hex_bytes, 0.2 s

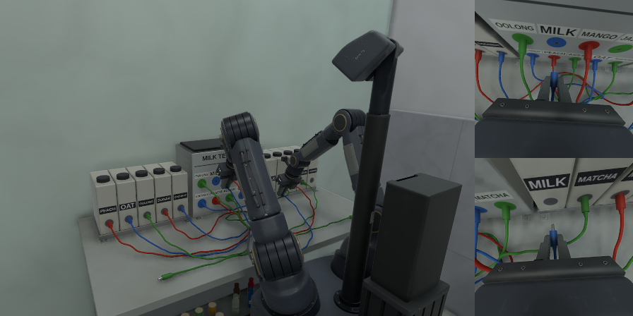R 225 556 1363, -25 87 43, 86 0 51, 14. L -37 464 1205, -25 87 43, 86 0 52, 14. Base. Camera 632, 1 27 96, 100 -3 0

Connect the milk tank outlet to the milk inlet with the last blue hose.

8217FB839800800800FF28287F8832800800800FFF800800800
